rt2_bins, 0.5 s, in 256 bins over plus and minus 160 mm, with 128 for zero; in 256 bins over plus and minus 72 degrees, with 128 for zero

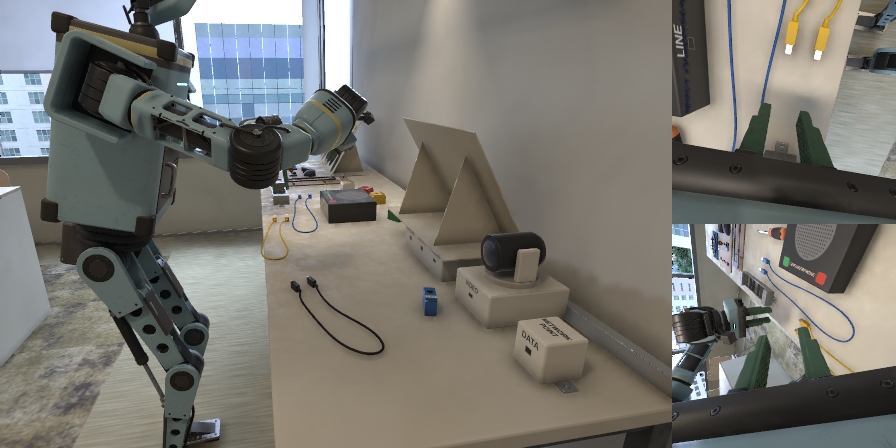R 503 -44 248, -12 78 -62, 46 -51 -73, 32. L 382 204 92, 13 -13 -98, -98 11 -15, 30. Base. Camera 304 -1206 417, 18 93 -31, 98 -19 -1

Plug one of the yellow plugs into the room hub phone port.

0 136 129 121 128 128 128 182 138 81 110 128 137 128 186 128 128 128
